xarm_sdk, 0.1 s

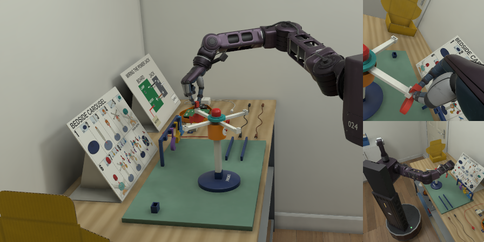R 326 -517 267, 3 21 -98, 100 5 4, 2, tips 13 28 104, 13 49 106, 5 37 57, -8 34 51, -18 34 46. Base. Camera 1028 799 730, -41 -85 -34, -88 46 -7
arm.set_servo_cartesian([326.2, -516.9, 267.3, 177.8, -11.9, 93.4])
arm.set_gripper_position(22)
arm.move_thumb(13.2, 28.4, 104.1)
arm.move_index(13.2, 49.1, 105.6)
arm.move_middle(5.5, 37.0, 56.7)
arm.move_ring(-8.0, 34.5, 50.7)
arm.move_little(-18.3, 34.1, 46.1)
base.move(0.0, 0.0, 0.0)

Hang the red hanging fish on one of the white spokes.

arm.set_servo_cartesian([326.7, -517.0, 263.4, 177.6, -12.1, 93.8])
arm.set_gripper_position(0)
arm.move_thumb(13.9, 33.6, 102.6)
arm.move_index(13.6, 43.7, 104.0)
arm.move_middle(5.4, 37.0, 56.3)
arm.move_little(-18.2, 34.1, 46.1)
